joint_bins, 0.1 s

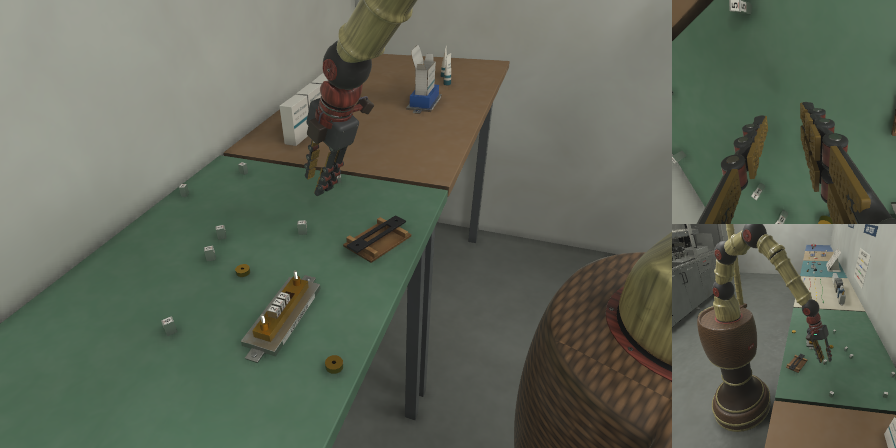R joints 2 19 36 85 2 18 -92, 722 -16 105, 39 0 -92, -92 3 -38, 36. Torso joints 259. Base. Camera 5 573 618, 62 -54 -57, -69 -72 -7

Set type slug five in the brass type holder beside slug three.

134 144 118 110 128 151 127 69 128 128 128 128
